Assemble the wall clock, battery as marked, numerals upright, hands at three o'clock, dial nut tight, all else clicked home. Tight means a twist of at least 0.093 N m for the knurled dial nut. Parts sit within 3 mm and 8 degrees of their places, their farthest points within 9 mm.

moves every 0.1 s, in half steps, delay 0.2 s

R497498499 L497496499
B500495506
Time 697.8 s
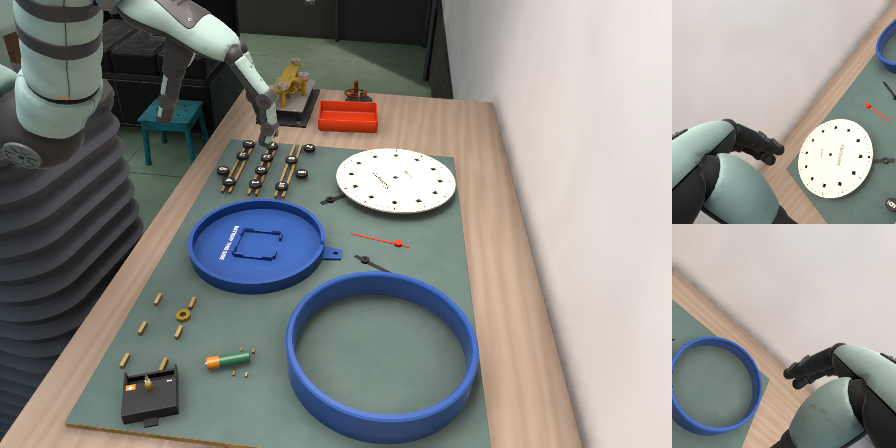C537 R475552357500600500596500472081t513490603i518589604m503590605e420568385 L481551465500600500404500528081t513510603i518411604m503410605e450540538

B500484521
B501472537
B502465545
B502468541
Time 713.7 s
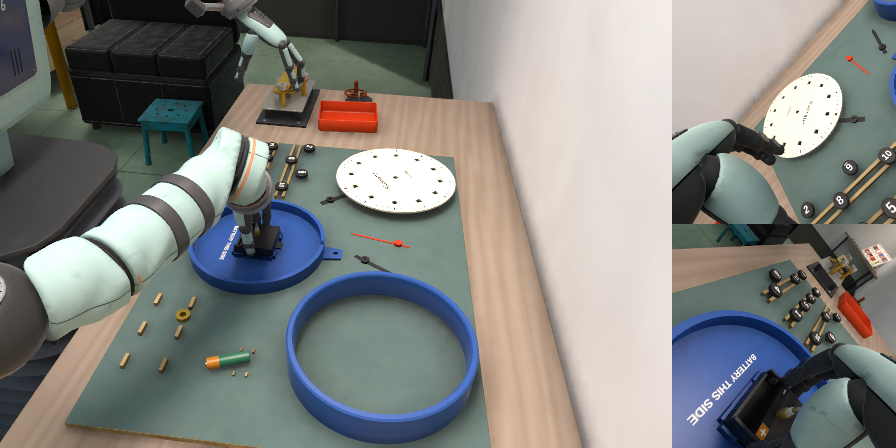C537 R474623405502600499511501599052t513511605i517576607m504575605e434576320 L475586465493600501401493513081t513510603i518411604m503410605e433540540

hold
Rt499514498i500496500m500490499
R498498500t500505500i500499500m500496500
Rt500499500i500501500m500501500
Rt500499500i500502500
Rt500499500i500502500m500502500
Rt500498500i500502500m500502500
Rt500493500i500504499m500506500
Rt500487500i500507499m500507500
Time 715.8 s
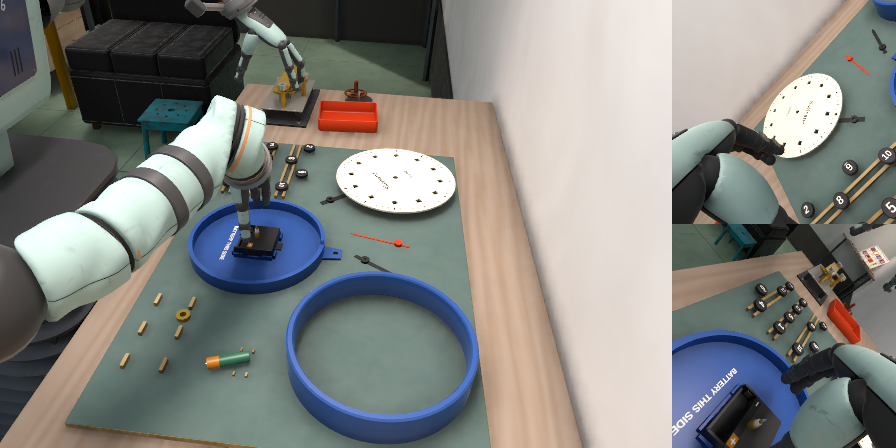C537 R474612405502600499511501599074t513496605i517583606m503583605e436570319 L475586465493600501401493513081t513510603i518411604m503410605e433540540

hold
Rm500499500
Rt499498500i499502500m500488499
Rt499496499i497504499m500465486
Rt500494499i496505499m501459470
Rm502467460
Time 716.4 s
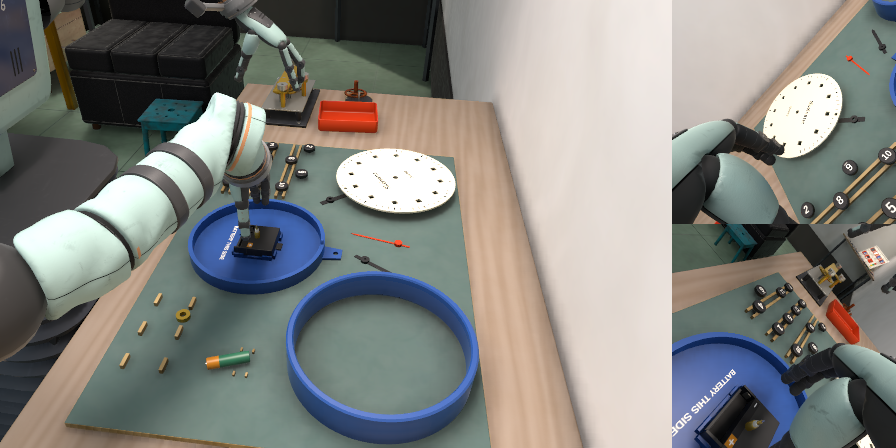C537 R474612405502600499511501599071t513494605i516585605m503570603e436570319 L475586465493600501401493513081t513510603i518411604m503410605e433540540

Ri498503499
hold
Rt500499500m500499494
hold
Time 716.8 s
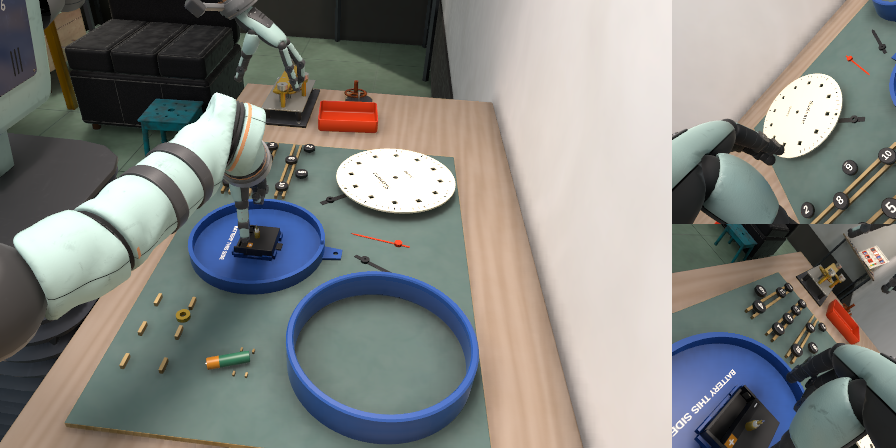C537 R474612405502600499511501599060t513490603i513589604m505537565e436570319 L475586465493600501401493513081t513510603i518411604m503410605e433540540

R499496490500506500500t500509501i500495501m500500499
R498496472500518500500t500511501i500489501
R495494446500534500500t500507502i500493502
R493492422500550500500t500499500i500498500
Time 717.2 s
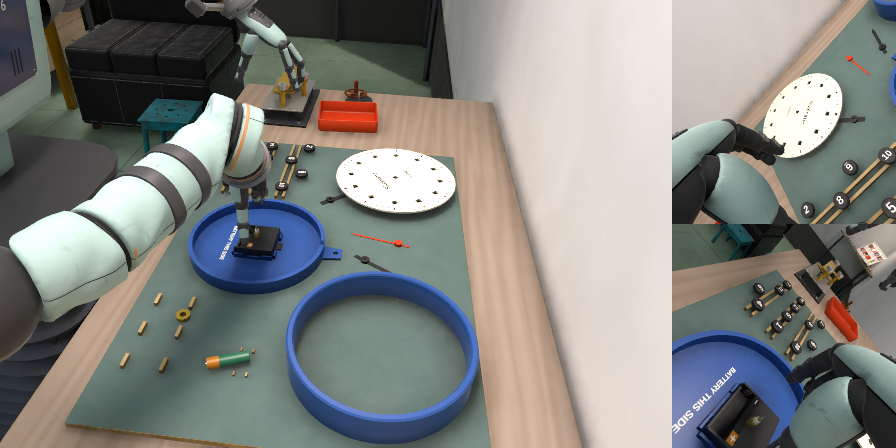C537 R474611402502600499517501598053t513495604i513584605m505537562e434569316 L475586465493600501401493513081t513510603i518411604m503410605e433540540

R493490406502560500500t500501500i500498500
R494490398502566502500t500500499
R494490396500568502500t500502499
R494492396500568502500t500501500i500498500
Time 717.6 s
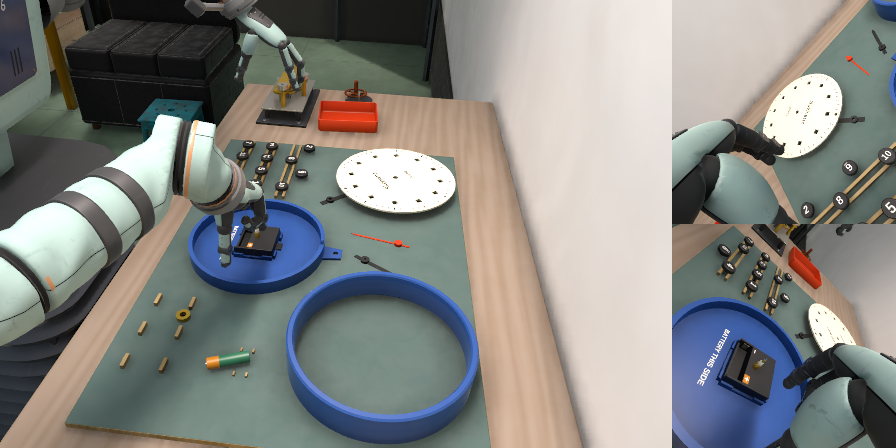C537 R473610382501600499558500582047t513498605i513579605m505537562e421565301 L475585465493600501401493513081t513510603i518411604m503410605e433540540

R496492396500568502500t500510501i500489501m500500498
R496494396500568500500t500502500i499500500m500499500
R494506414500558500500i500502500
R496528444500540500500m500500501
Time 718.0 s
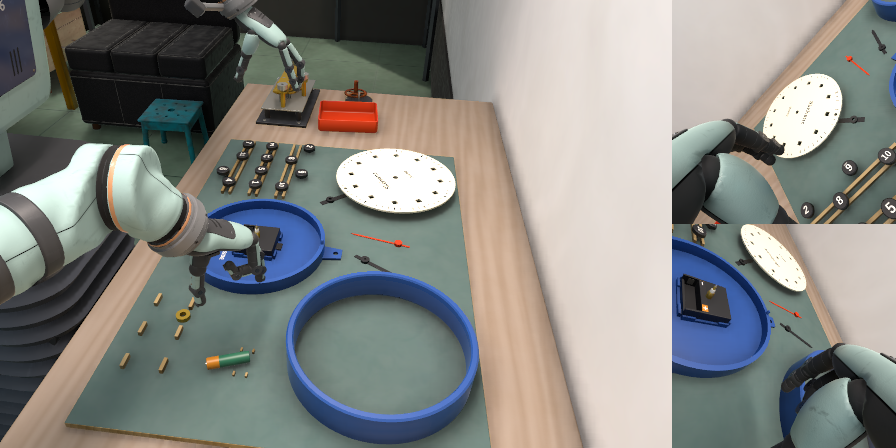C537 R472609359500600500591500542039t513504605i513573606m505537561e406558291 L475585465493600501401493513081t513510603i518411604m503410605e433540540

R498540470500522500500
R498540488
R498526498
R498510500
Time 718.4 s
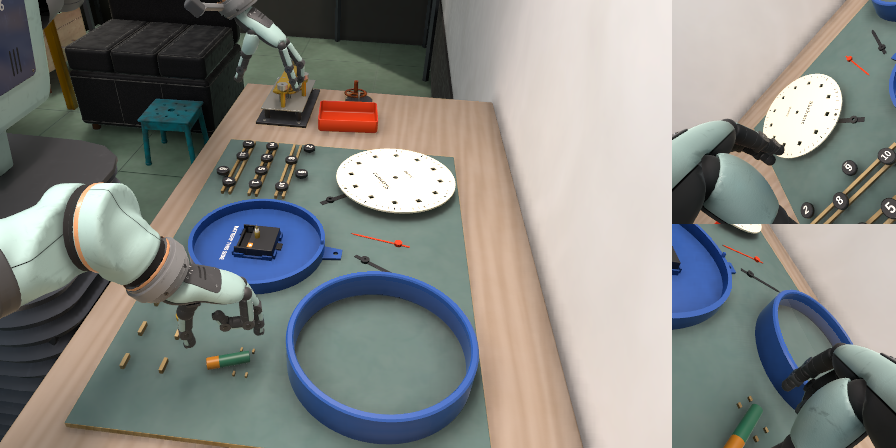C537 R472617351500600500597500523044t513501605i513578606m505537562e401561289 L475585465493600501401493513081t513510603i518411604m503410605e433540540

hold
hold
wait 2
R498498502
hold
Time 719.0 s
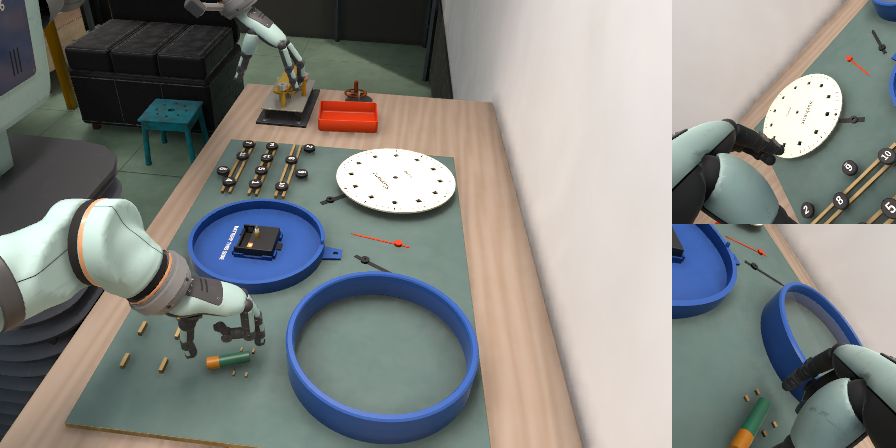C537 R472618351500600500597500524044t513501605i513578606m505537562e401562289 L475585465493600501401493513081t513510603i518411604m503410605e433540540

R498496502
hold
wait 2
R498512500t500505500i500496500
R498526500
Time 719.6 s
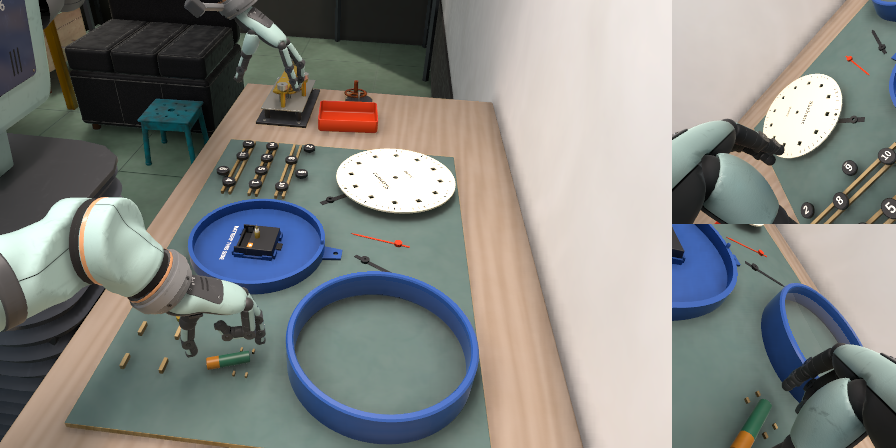C537 R472618351500600500597500524044t513501605i513578606m505537562e401562289 L475585465493600501401493513081t513510603i518411604m503410605e433540540

R498526500
R498516500t500504500i500496500
R498506500
Rt500503500i500496500
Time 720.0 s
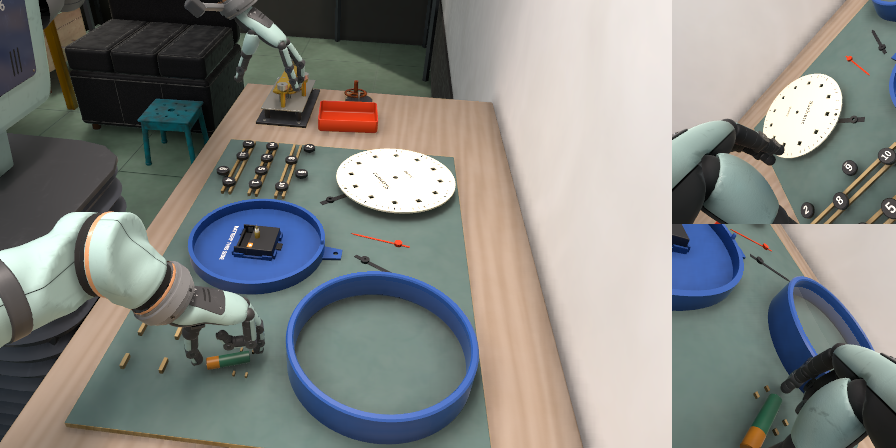C537 R472623351500600500597500524037t513505605i513574606m505537562e401566290 L475585465493600501401493513081t513510603i518411604m503410605e433540540

Rt500503500i500496500
Rt500503500i500496500
Rt500504500i500496500
Rt500503500
Rt500508499i500492499m500500498
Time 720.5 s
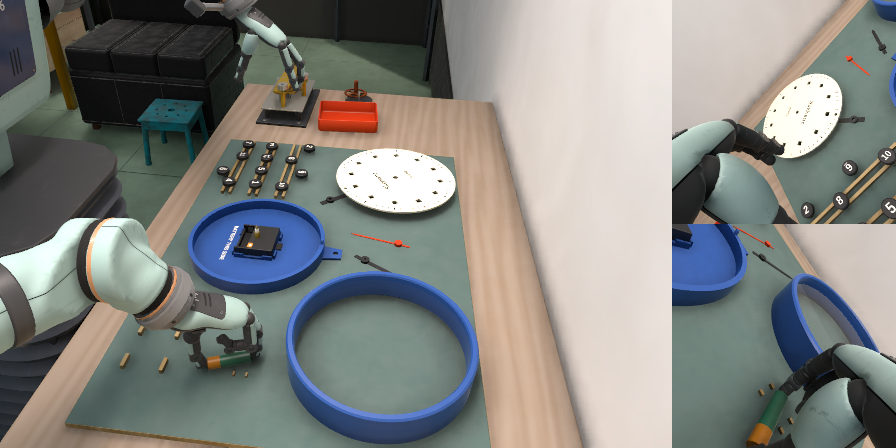C537 R472624351500600500597500524032t513509605i513569606m505537562e401566290 L475585465493600501401493513081t513510603i518411604m503410605e433540540

R498494500t501512499i501488499m500500497
R498476500
R498454500t501514499i501487499m500500497
R498438502i501487498m500500497
R497430510500496500500
R498442543500474500500m500500497
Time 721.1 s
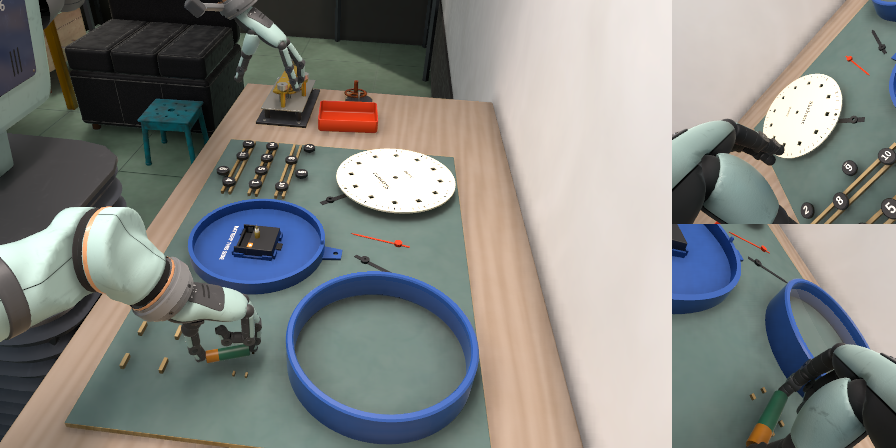C537 R472618351500600500597500524030t513510605i513568606m505537559e402561289 L475585465493600501401493513081t513510603i518411604m503410605e433540540

R496460577500452500500
R496478602500438500500
R497492613500430500500m500500498
R496498618500428500500
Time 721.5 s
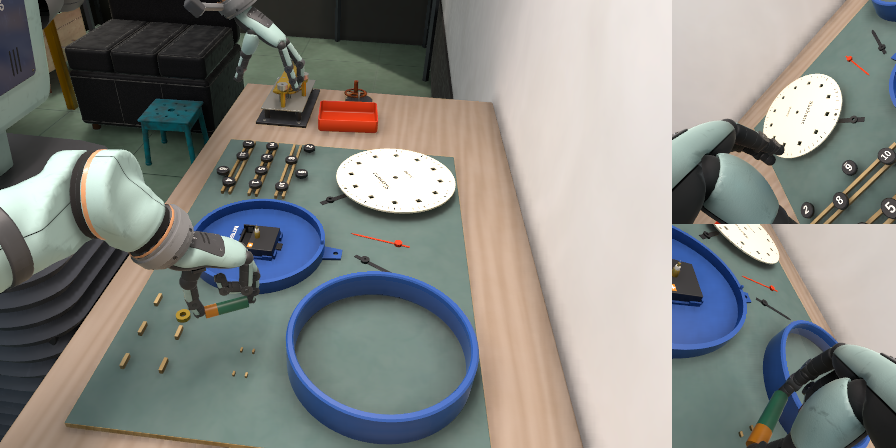C537 R472607363500600500588500547030t513510605i513568605m505537556e410559293 L475585465493600501401493513081t513510603i518411604m503410605e433540540

R496498618502428500500
R496496616502428502500m500501498e577528574
R495500612500430500500
R494518590502444500500
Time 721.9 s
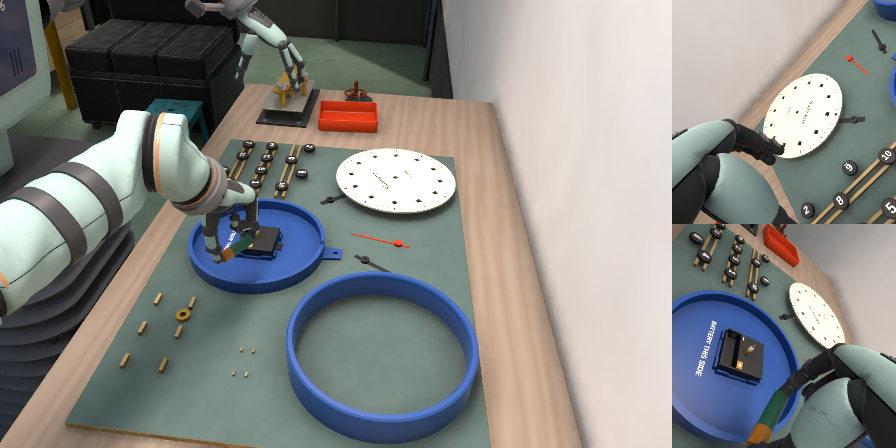C537 R471607389500600499551501586030t513510605i513568605m505537554e427565307 L475585465493600501401493513081t513510603i518411604m503410605e433540540

R496538559502462500500
R496542529502480500500
R497538506
R498522498
